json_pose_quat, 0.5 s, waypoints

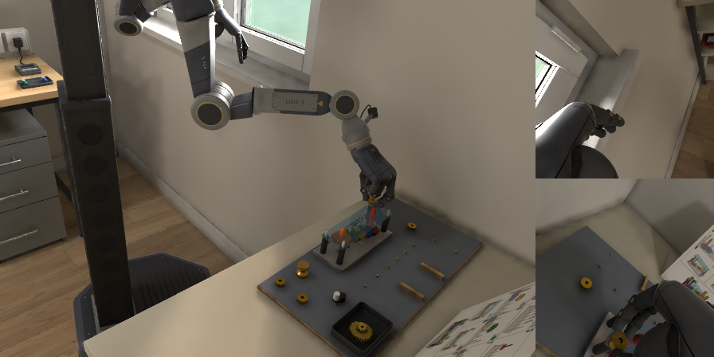R 471 -462 91, 0 0 -100, 43 -90 1, 15, tips 13 31 124, 24 61 125, 6 61 124, -10 41 57, -22 41 52. L 315 178 252, -16 6 -98, -92 34 17, 96, tips 15 12 123, 21 -106 124, 4 -106 125, -13 -107 122, -28 -104 102. Base. Camera -163 -1142 671, 39 76 -53, 91 -41 8
{"right": {"position": [0.471, -0.462, 0.091], "rotation": [0.002, 0.976, 0.219, 0.001], "gripper": 0.015, "thumb": [0.013, 0.031, 0.124], "index": [0.024, 0.061, 0.125], "middle": [0.006, 0.061, 0.124], "ring": [-0.010, 0.041, 0.057], "little": [-0.022, 0.041, 0.052]}, "left": {"position": [0.315, 0.178, 0.252], "rotation": [0.051, 0.571, -0.816, -0.071], "gripper": 0.096, "thumb": [0.015, 0.012, 0.123], "index": [0.021, -0.106, 0.124], "middle": [0.004, -0.106, 0.125], "ring": [-0.013, -0.107, 0.122], "little": [-0.028, -0.104, 0.102]}, "base": [0.000, 0.000, 0.000]}

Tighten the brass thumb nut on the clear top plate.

{"right": {"position": [0.474, -0.463, 0.093], "rotation": [0.001, 0.855, 0.518, 0.001], "gripper": 0.021, "thumb": [0.013, 0.028, 0.124], "index": [0.024, 0.064, 0.125], "middle": [0.006, 0.064, 0.124], "ring": [-0.009, 0.040, 0.058], "little": [-0.021, 0.041, 0.052]}, "left": {"position": [0.315, 0.178, 0.253]}}
